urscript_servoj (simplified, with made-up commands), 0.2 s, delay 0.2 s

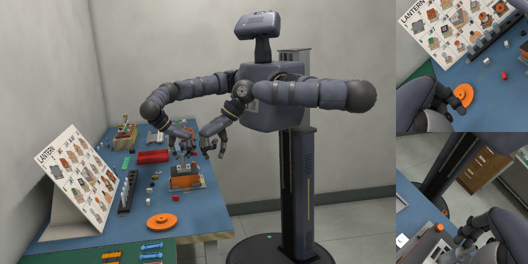R joints 88 5 -91 66 124 -100 -107, 460 33 121, 0 0 -100, -99 16 0, 28, tips 15 25 124, 24 68 125, 6 68 125, -10 41 66, -22 39 60. L joints 120 83 -112 127 84 -59 23, 450 291 191, 0 0 -100, -91 42 -1, 15, tips 15 -26 125, 15 -68 125, 6 -43 74, -10 -40 66, -21 -39 60. Torso joints 637. Base. Camera 904 1241 555, -38 -89 -26, -91 41 -9
right: servoj([1.5425, 0.0822, -1.5953, 1.1554, 2.1720, -1.7419, -1.8683])
right: rq_move(182)
right: set_thumb([0.015, 0.025, 0.124])
right: set_index([0.024, 0.068, 0.125])
right: set_middle([0.006, 0.068, 0.125])
right: set_ring([-0.010, 0.041, 0.066])
right: set_little([-0.022, 0.039, 0.060])
left: servoj([2.0962, 1.4468, -1.9530, 2.2239, 1.4711, -1.0310, 0.3949])
left: rq_move(216)
left: set_thumb([0.015, -0.026, 0.125])
left: set_index([0.015, -0.068, 0.125])
left: set_middle([0.006, -0.043, 0.074])
left: set_ring([-0.010, -0.040, 0.066])
left: set_little([-0.021, -0.039, 0.060])
set_torso([0.637])
set_base([0.000, 0.000, 0.0000])

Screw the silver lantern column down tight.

right: servoj([1.5450, 0.0845, -1.5980, 1.1633, 2.1646, -1.7363, -1.8636])
right: rq_move(203)
right: set_thumb([0.015, 0.031, 0.124])
right: set_index([0.024, 0.062, 0.125])
right: set_middle([0.006, 0.062, 0.125])
right: set_ring([-0.010, 0.041, 0.065])
right: set_little([-0.021, 0.039, 0.060])
left: servoj([2.0963, 1.4464, -1.9528, 2.2243, 1.4705, -1.0310, 0.3961])
left: rq_move(217)
left: set_thumb([0.015, -0.026, 0.124])
left: set_index([0.015, -0.067, 0.125])
left: set_ring([-0.010, -0.041, 0.065])
set_base([0.000, 0.000, 0.0002])
